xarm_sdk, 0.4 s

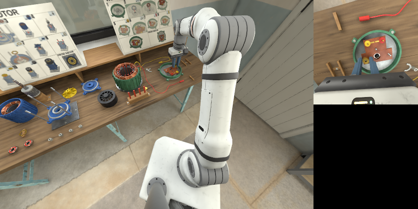R 624 226 850, -1 0 -100, -62 78 0, 21. Camera -10 170 1316, 51 16 -84, 29 -96 0
arm.set_servo_cartesian([624.0, 226.3, 849.9, 179.8, -0.3, -141.6])
arm.set_gripper_position(161)

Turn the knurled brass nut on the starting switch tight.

arm.set_servo_cartesian([624.2, 226.0, 849.1, 180.0, -0.5, -138.0])
arm.set_gripper_position(252)
